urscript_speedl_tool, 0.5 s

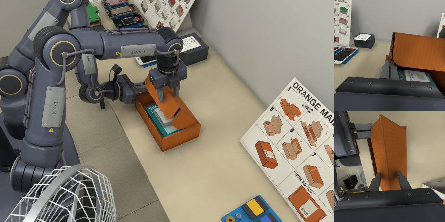R 30 802 760, 4 100 2, 89 -4 45, 46. L -42 867 864, 83 30 46, 49 -3 -87, 3. Base. Camera 977, 2 76 65, 100 -3 0

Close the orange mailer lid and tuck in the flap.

speedl(in_tool([0.000, 0.000, 0.001, 0.00, 0.00, 0.00]), a=5) # right
rq_move(149) # right
speedl(in_tool([0.000, -0.001, 0.001, -0.01, 0.00, 0.00]), a=5) # left
rq_move(209) # left
set_base([0.000, 0.000, 0.000])
